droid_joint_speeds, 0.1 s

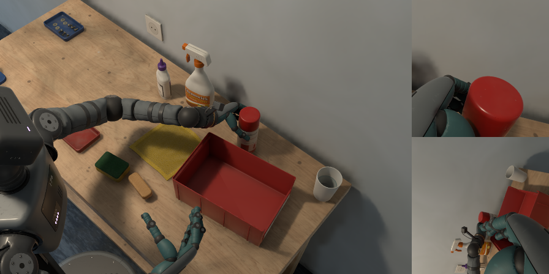R joints 41 27 11 114 -84 87 -87, 409 -102 363, -21 97 14, 88 25 -40, 96, tips 15 -12 123, 21 106 124, 4 106 125, -13 107 122, -28 104 102. L joints 42 43 -35 88 11 -62 116, 638 311 106, 73 -29 -62, -37 -93 0, 58, tips 16 -4 125, 21 -76 125, 4 -78 125, -13 -76 122, -28 -88 110. Torso joints 714. Camera 463 -509 1227, 3 58 -82, 100 -5 0

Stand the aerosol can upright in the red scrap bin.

[0.00, 0.00, 0.00, 0.00, 0.00, 0.00, 0.00, 0.00, 0.000, 0.000, 0.000, 0.000, 0.000, 0.000, 0.000, 0.000, 0.000, 0.000, 0.000, 0.000, 0.000, 0.000, 0.000, 0.11, 0.01, 0.03, 0.06, 0.09, -0.14, -0.09, 0.55, -0.016, 0.007, -0.008, 0.000, 0.000, 0.000, 0.000, 0.000, 0.000, 0.007, 0.012, -0.003, 0.000, 0.000, 0.000, 0.000]
